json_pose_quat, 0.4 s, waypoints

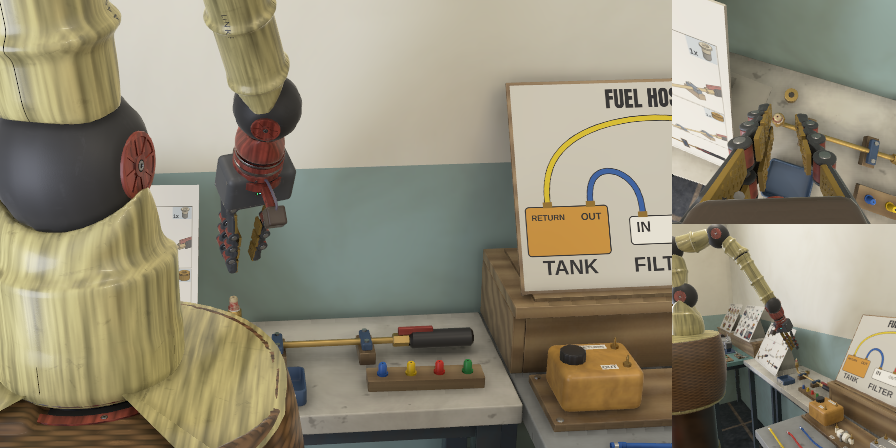R 574 -89 188, 48 17 -86, 39 -92 4, 25. Camera -774 -200 748, 93 -1 -36, -2 -100 -1
{"arm": {"position": [0.574, -0.089, 0.188], "rotation": [0.036, -0.944, -0.198, -0.261], "gripper": 0.025}}

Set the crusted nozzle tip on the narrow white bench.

{"arm": {"position": [0.569, -0.082, 0.155], "rotation": [0.042, -0.948, -0.136, -0.286]}}
